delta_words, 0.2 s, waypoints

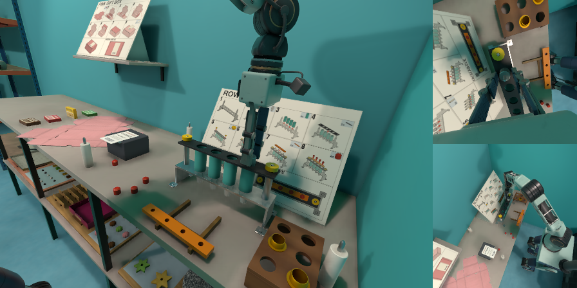R 101 191 419, 0 100 0, -56 0 -83, 38. Base. Camera 1165, 3 39 92, 100 -8 0

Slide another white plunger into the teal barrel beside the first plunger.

R up 26 near 1 open 6 B500500500
